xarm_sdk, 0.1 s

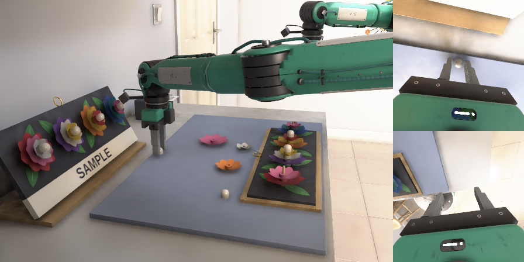R 400 -425 166, 0 0 -100, 0 -100 0, 72. L 783 24 29, 0 1 -100, -1 -100 -1, 29. Base. Camera 390 943 418, 28 -90 -33, -96 -29 -2
right.set_servo_cartesian([399.7, -425.5, 165.7, -179.9, 0.0, 0.2])
right.set_gripper_position(559)
left.set_servo_cartesian([783.5, 24.0, 29.1, -179.4, 0.1, -0.3])
left.set_gripper_position(224)
base.move(0.0, 0.0, 0.0)

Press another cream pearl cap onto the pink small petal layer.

right.set_servo_cartesian([399.6, -425.6, 165.7, -180.0, 0.0, 0.2])
left.set_servo_cartesian([783.1, 23.6, 28.8, -179.4, 0.1, -0.3])
base.move(0.1, 0.1, 0.0)
